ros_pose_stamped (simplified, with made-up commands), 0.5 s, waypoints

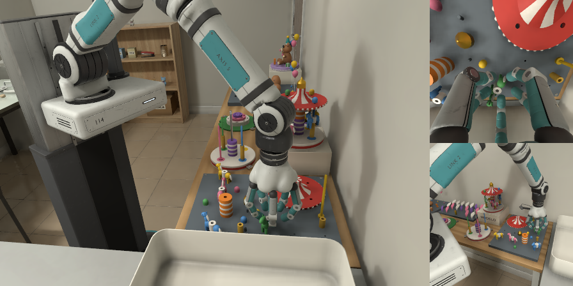R 649 58 41, 0 0 -100, 90 -44 1, 40, tips 0 -28 147, 27 -9 146, 17 23 146, -17 23 147, -27 -9 146. Base. Camera 908 -453 533, -56 68 -46, 79 61 -7
pose: {position: {x: 0.6487, y: 0.0575, z: 0.0413}, orientation: {x: 0.850, y: 0.527, z: 0.001, w: 0.003}}
gripper: {position: 0.0403}
thumb: {thumb_x: 0.0000, thumb_y: -0.0282, thumb_z: 0.1466}
index: {index_x: 0.0273, index_y: -0.0089, index_z: 0.1462}
middle: {middle_x: 0.0166, middle_y: 0.0226, middle_z: 0.1463}
ring: {ring_x: -0.0168, ring_y: 0.0228, ring_z: 0.1465}
little: {little_x: -0.0268, little_y: -0.0091, little_z: 0.1463}
base: {forward: 0.0000, left: 0.0000, turn_left: 0.000}

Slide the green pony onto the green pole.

pose: {position: {x: 0.6488, y: 0.0578, z: 0.0306}, orientation: {x: 0.849, y: 0.528, z: 0.003, w: 0.004}}
gripper: {position: 0.0245}
thumb: {thumb_x: 0.0000, thumb_y: -0.0189, thumb_z: 0.1466}
index: {index_x: 0.0204, index_y: -0.0071, index_z: 0.1463}
middle: {middle_x: 0.0123, middle_y: 0.0163, middle_z: 0.1464}
ring: {ring_x: -0.0116, ring_y: 0.0159, ring_z: 0.1467}
little: {little_x: -0.0199, little_y: -0.0067, little_z: 0.1465}
base: {forward: -0.0004, left: 0.0003, turn_left: 0.000}
